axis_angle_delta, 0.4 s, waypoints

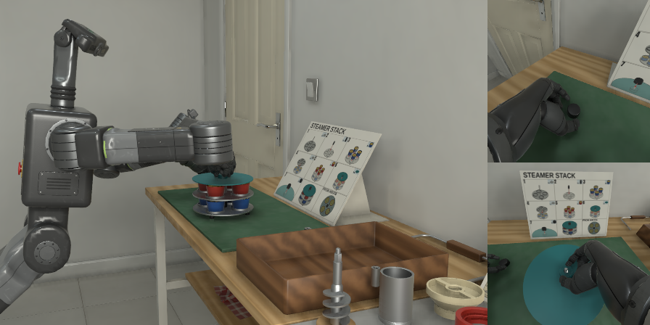R 493 -10 132, 23 52 -82, 92 -40 0, 12, tips 16 28 124, 16 65 125, 7 45 63, -10 43 56, -22 42 51. L 594 235 38, 45 -47 -76, -72 -69 0, 29, tips 15 -16 124, 15 -77 125, 6 -44 74, -10 -40 66, -22 -39 60. Base. Camera -44 -1500 443, 37 91 -17, 93 -38 0

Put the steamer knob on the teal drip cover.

right position: 0.0 0.0 -0.2; gripper: 1.4; thumb: 0.0 -0.2 0.0; index: 0.0 0.1 0.0; middle: 0.0 0.0 0.1; ring: 0.0 0.0 0.0; little: 0.1 -0.1 0.0
left position: 0.4 -0.5 -0.9; rotation: -0.43 -0.79 0.44 0.1; gripper: 1.7; thumb: 0.0 -1.0 0.0; index: 0.1 1.0 0.0; middle: 0.0 0.0 0.0; ring: -0.1 0.0 0.0; little: 0.1 0.0 -0.1
base: 0.0 0.0 0.0
